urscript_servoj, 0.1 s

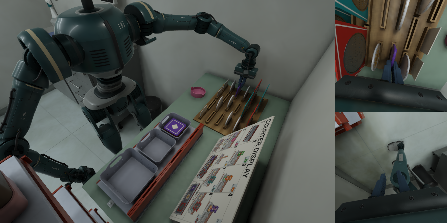R joints 17 51 -104 66 -28 12 -139, 114 -315 565, -7 41 -91, -100 2 8, 30. L joints 77 64 -98 55 -83 70 -95, 477 565 910, 0 0 -100, -100 -8 0, 5. Torso joints 478. Base. Camera 715 -307 1509, -50 50 -71, 73 68 -3
servoj([0.2918, 0.8846, -1.8135, 1.1600, -0.4940, 0.2040, -2.4208]) # right
rq_move(186) # right
servoj([1.3464, 1.1115, -1.7168, 0.9597, -1.4530, 1.2286, -1.6521]) # left
rq_move(244) # left
set_torso([0.478])
set_base([0.000, 0.000, 0.0000])

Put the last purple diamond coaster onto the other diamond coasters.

servoj([1.4306, 1.1554, -1.6990, 1.0246, -1.4876, 1.3211, -1.6249]) # left
rq_move(255) # left
set_base([0.000, 0.000, 0.0001])
